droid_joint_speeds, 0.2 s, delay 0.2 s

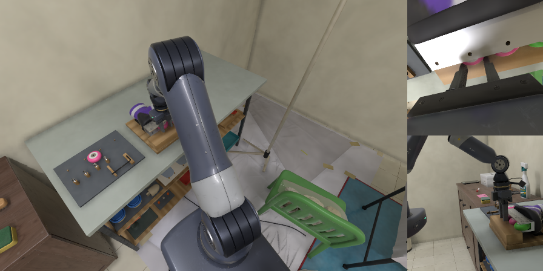R joints 7 50 76 1 54 -21, 565 -38 74, 1 0 -100, 24 -97 0, 36. Torso joints 511. Base. Camera -5 143 720, 52 -36 -78, -55 -83 1

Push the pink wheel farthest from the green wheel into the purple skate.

[-0.10, -0.26, 0.00, 0.00, 0.25, 0.10, 0.67, 0.000, 0.000, 0.000, 0.00]
